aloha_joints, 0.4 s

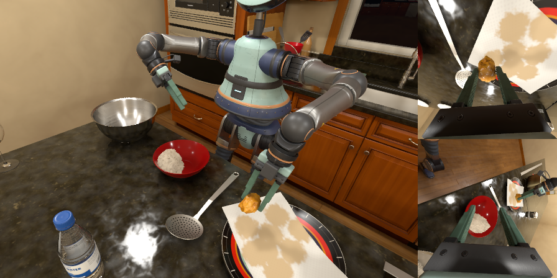R joints 99 34 -91 85 -49 64 -111, 479 -11 208, -7 71 -70, 44 65 62, 57. L joints 105 49 -115 61 113 -66 12, 596 380 101, 27 -17 -95, -7 98 -19, 41. Torso joints 388. Camera 1008 558 576, -64 -53 -55, -66 75 4
[1.828, 0.859, -1.999, 1.067, 1.968, -1.159, 0.215, 0.51, 1.727, 0.597, -1.580, 1.486, -0.855, 1.110, -1.939, 0.71, 0.388]

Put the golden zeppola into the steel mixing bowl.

[1.890, 0.957, -1.934, 1.312, 2.078, -1.113, 0.106, 0.49, 1.665, 0.546, -1.510, 1.315, -0.759, 1.277, -2.174, 0.71, 0.389]
